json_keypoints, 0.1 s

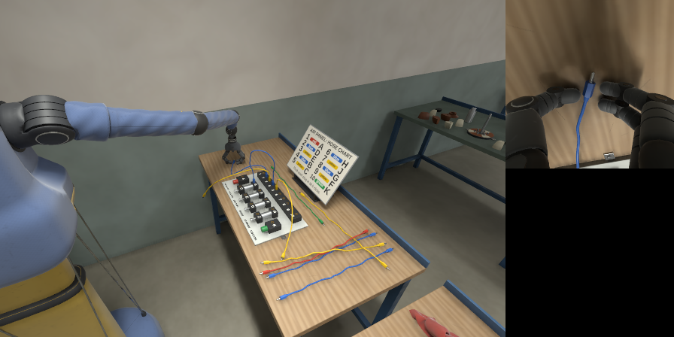R 551 -1018 852, -1 0 -100, -36 -93 0, 28, tips 0 -26 158, 15 25 160, -15 25 160. Base. Camera -890 -530 1847, 75 -33 -57, -42 -91 -2
{"arm": {"points": [552.0, -1017.6, 971.9, 559.9, -995.1, 851.9, 542.4, -1040.1, 852.0], "thumb": [0.0, -26.2, 158.4], "index": [15.2, 24.5, 159.6], "middle": [-15.2, 24.7, 159.8]}, "base": [0.0, 0.0, 0.000]}

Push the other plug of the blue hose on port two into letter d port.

{"arm": {"points": [552.0, -1017.6, 968.7, 558.5, -998.4, 848.7, 543.5, -1037.1, 848.8], "thumb": [0.0, -22.6, 158.4], "index": [15.2, 20.6, 159.6], "middle": [-15.2, 20.2, 159.8]}}
